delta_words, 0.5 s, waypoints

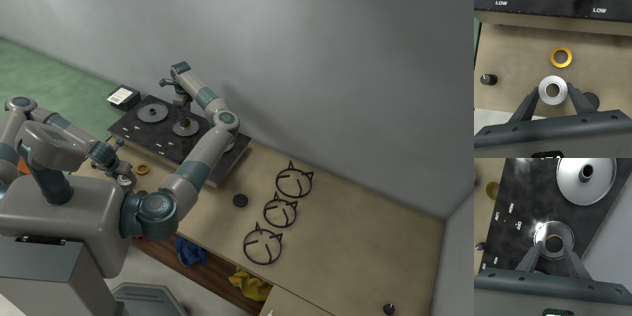R -190 1111 1215, 0 100 0, 24 0 97, 57. L -427 1220 948, 8 95 30, 97 0 -25, 71. Base. Camera 2116, 3 75 66, 100 -4 0

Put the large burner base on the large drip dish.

R right 80 up 10 near 90 ccw 6 close 3 L right 20 up 90 away 100 tipaway 0 close 10 B500501500
